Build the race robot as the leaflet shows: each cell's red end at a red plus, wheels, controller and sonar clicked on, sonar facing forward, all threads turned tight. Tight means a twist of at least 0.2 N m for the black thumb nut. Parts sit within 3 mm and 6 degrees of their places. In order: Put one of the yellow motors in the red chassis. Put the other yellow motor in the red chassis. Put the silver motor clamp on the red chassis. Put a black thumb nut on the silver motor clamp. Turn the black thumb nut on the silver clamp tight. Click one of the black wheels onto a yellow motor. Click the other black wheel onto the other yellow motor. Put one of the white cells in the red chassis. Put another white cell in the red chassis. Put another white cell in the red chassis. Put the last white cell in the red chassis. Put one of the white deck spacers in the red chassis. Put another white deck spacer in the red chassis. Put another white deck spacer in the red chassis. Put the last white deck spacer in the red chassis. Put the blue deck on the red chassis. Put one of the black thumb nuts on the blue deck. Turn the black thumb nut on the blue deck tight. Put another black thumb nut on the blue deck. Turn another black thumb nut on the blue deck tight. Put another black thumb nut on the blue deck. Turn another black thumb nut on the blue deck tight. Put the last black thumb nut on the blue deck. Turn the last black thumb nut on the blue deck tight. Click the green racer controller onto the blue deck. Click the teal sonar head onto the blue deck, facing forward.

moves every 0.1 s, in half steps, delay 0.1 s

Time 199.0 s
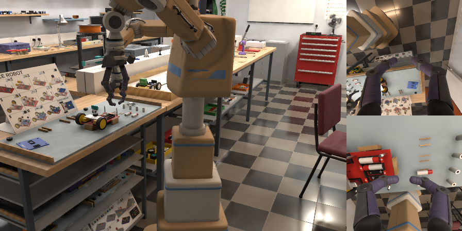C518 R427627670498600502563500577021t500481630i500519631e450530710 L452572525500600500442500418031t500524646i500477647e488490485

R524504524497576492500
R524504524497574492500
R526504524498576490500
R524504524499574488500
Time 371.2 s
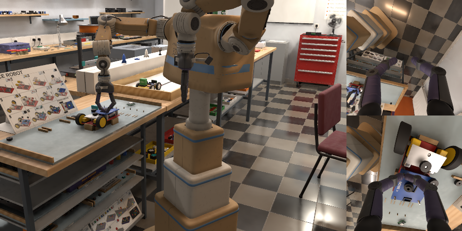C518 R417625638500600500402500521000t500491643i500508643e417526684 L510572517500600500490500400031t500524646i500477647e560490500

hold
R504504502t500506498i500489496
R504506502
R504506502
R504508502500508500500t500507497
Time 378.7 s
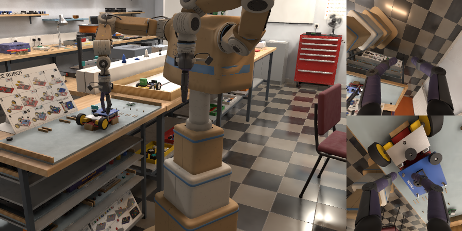C518 R418624639500600500440500580032t500475646i500524647e417524683 L510572517500600500490500400031t500524646i500477647e561490501

R502498501500392500500
R502502501500432500500
R504504502
hold
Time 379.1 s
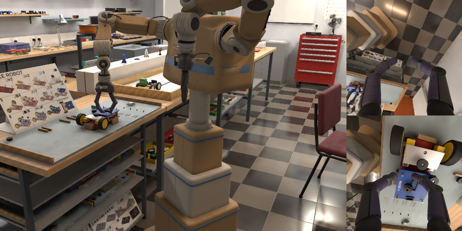C518 R418625638500600500403500523032t500475646i500524647e417522682 L510572517500600500490500400031t500524646i500477647e561490501

R502500501
hold
hold
Rt500504500i500495500
hold
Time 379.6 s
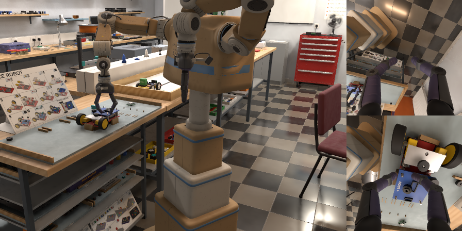C518 R418625638500600500402500522032t500475646i500524647e417522682 L510572517500600500490500400031t500524646i500477647e561490501

Rt500504500i500495500
Rt500504500i500494500
Rt500504500i500495500
Rt500504501i500494500
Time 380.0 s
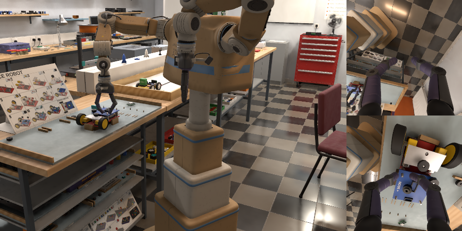C518 R418625638500600500402500522022t500480646i500519647e417522682 L510572517500600500490500400031t500524646i500477647e561490501

Rt500504501i500494500
Rt500505500i500494500
Rt500506500i500494500
Rt500506500i500494500
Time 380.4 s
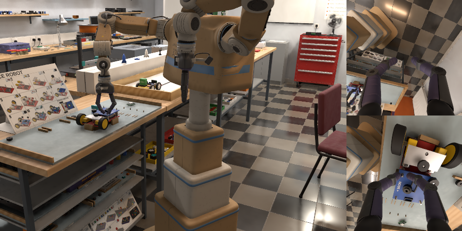C518 R418625638500600500402500522010t500485647i500512647e417522682 L510572517500600500490500400031t500524646i500477647e561490501

Rt500501500i500494500
Rt500504498i500496498
R501498503500506500500t500507496i500492495
R501498503500544500500t500513494i500486492
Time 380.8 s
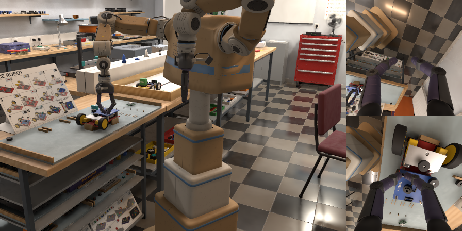C518 R418625638500600500402500522003t500487647i500506647e417522682 L510572517500600500490500400031t500524646i500477647e561490501

R501498503500586500500t500514493i500484491
R501498503500608500500t500513494
R503500504500612500500t500507497i500492496
R504500505500614500500t500507497i500489495
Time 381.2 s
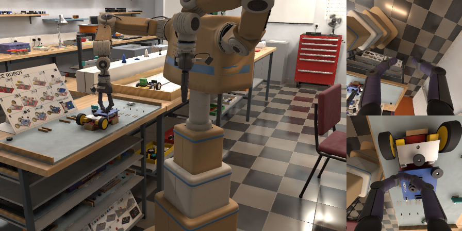C518 R418625638500600500424500564000t500493644i500502644e417524683 L510572517500600500490500400031t500524646i500477647e561490501

R505500503500612500500t500508497i500488494e500510500
R505500503500614500500t500500501i500499500
R506498501500614500500t500502499i500496499
R506500501498614499500t500504498i500494498
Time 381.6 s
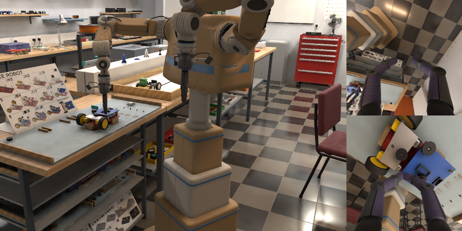C518 R417625639499600500494500600000t500492645i500504645e417527684 L510572517500600500490500400031t500524646i500477647e561490500

R505500498498612499500t500506497i500492497
R505500498499612497500t500507497i500490496
R506498497501614498500t500507497i500489495e499510493
R505500496500614500500t500508497i500488495
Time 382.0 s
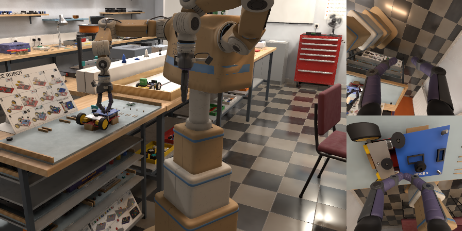C518 R417625639500600500567500574000t500492645i500504645e417530686 L510572517500600500490500400031t500524646i500477647e561490500

R505500494500614500500t500509496i500487494
R505500494498612499500t500503499i500496499
R505500491497614501500t500501499i500500501
R504500488497612501500t500501499i500501500e500508496
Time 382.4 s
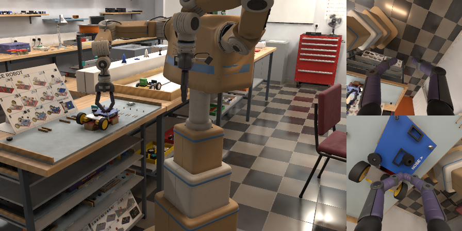C518 R418625640500600501600500503000t500491645i500503645e417532687 L510572517500600500490500400031t500524646i500477647e560490500

R502500488497614501500t500501499e499496493
R500498487497616501500i500501500e498492490
R498498486497616501500
R497496485497614501500
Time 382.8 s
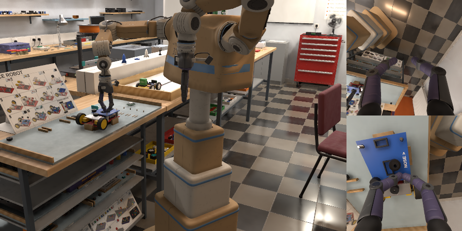C518 R419625641500600501572500431000t500489646i500501643e417532687 L510572518500600500490500400031t500524646i500477647e560490500

R495496488497612501500e499502493
R494496490499614502500e499496493
R495496493499614502500t500502499e499498493
R498498495497614501500i500504502e500504500
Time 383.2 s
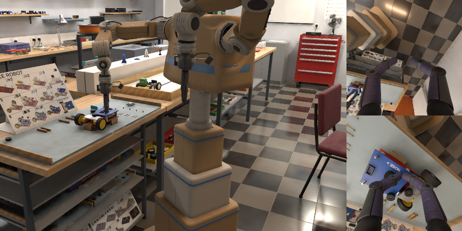C518 R418625639501600501501501400000t500488646i500500643e417533686 L510572517500600500490500400031t500524646i500477647e560490500

R500500496497614501500e499496497
R501500498499614502500i500505502
R499500497499606502500
R498500499500568500500t500503499
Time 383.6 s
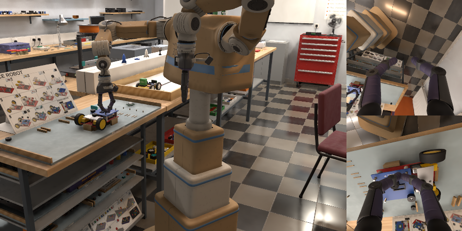C518 R418625639500600500429500430000t500487646i500500643e417532686 L510572517500600500490500400031t500524646i500477647e560490500

R500500500500528500500
Ri500505503
hold
R500500500t500502499
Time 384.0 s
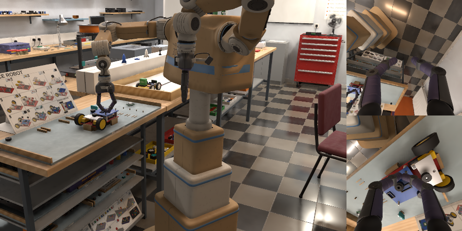C518 R418625639500600500411500455000t500487646i500500642e417533687 L510572517500600500490500400031t500524646i500477647e560490500

R500492500i500505502
R500484500
R500480500t500502499
R502480501t500506498i500494498
R504486502t500511495i500486493
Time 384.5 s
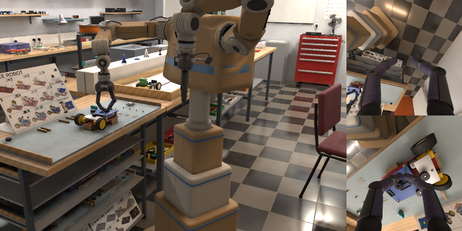C518 R418623638500600500411500455000t500489645i500505644e417532687 L510572517500600500490500400031t500524646i500477647e561490500

Rt500511495i500485493
Rt500504499i500495498
Rt500499501i500502501
R502496501500496500500
R502496501500476500500t500495500i500507501
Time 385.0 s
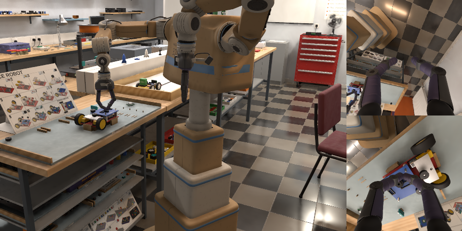C518 R418621639500600500411500455000t500490645i500504644e417531687 L510572517500600500490500400031t500524646i500477647e561490500

R502496501499450502500t500488501i500515502e497484492
R502494501499424502500t500484501i500520502e498468490
R502492501500406500500
R502494501500398500500t500494500
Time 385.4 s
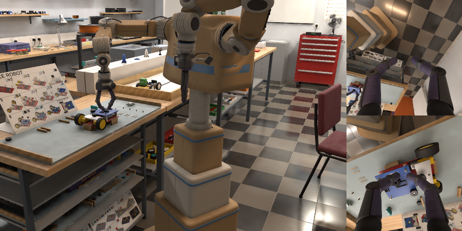C518 R418621639499600500430499429020t500480646i500516646e417528687 L510572517500600500490500400031t500524646i500477647e561490500

R504494502500392500500
R502492501500392500500e500484491
R502492501500392500500t500501500e501484489
R502494501500394500500e499490497
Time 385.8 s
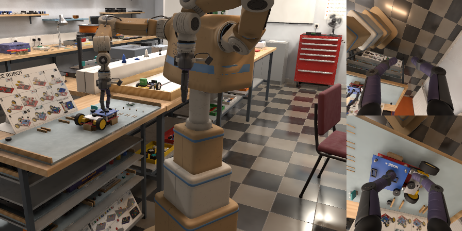C518 R418620638500600500496500400035t500474646i500525647e417525686 L510572517500600500490500400031t500524646i500477647e560490500

R504496502500392500500i500499500
R502492501500392500500
R502492501500394500500
R501494503499394502500
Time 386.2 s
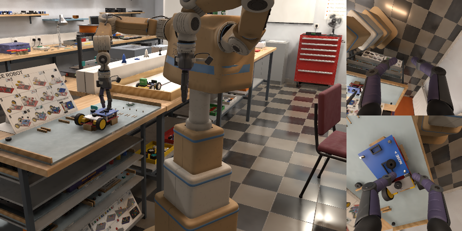C518 R418619638500600499566499425034t500475646i500525647e417523686 L510572517500600500490500400031t500524646i500477647e561490500

R501494503499392502500
R502494501499392502500e502484488
R502492501502394501500
R504492502502392501500
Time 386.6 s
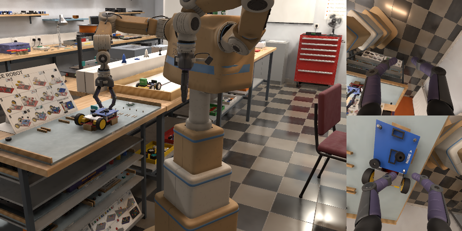C518 R418618638500600499599500489034t500475646i500525647e417521685 L510572517500600500490500400031t500524646i500477647e561490500

R504492502500392500500
R502494501500394500500
R502494501499394502500e501488494
R502494501499392502500
